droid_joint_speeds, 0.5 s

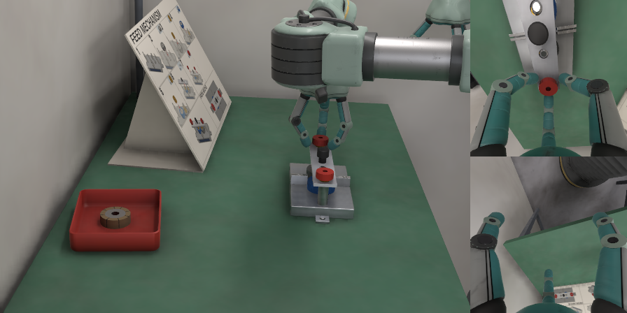R joints 98 33 -88 100 -122 116 118, 501 -145 174, 0 0 -100, 0 100 0, 142, tips 0 -82 147, 71 41 147, -71 41 147. L joints 86 42 -88 102 -129 110 95, 501 214 81, 0 0 -100, 34 94 0, 38, tips 0 27 146, 23 -13 147, -23 -13 146. Torso joints 377. Base. Camera -421 1199 605, 70 -59 -39, -63 -77 3

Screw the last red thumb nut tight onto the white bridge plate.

[0.00, 0.00, 0.00, 0.00, 0.00, 0.00, 0.00, 0.00, 0.000, 0.000, 0.000, 0.000, 0.000, 0.000, 0.000, 0.000, 0.000, -0.19, -0.02, 0.27, 0.00, -0.24, 0.25, 1.82, 0.79, 0.000, -0.008, 0.000, -0.008, 0.004, 0.000, 0.006, 0.004, 0.000, 0.001, 0.000, 0.000, 0.000]
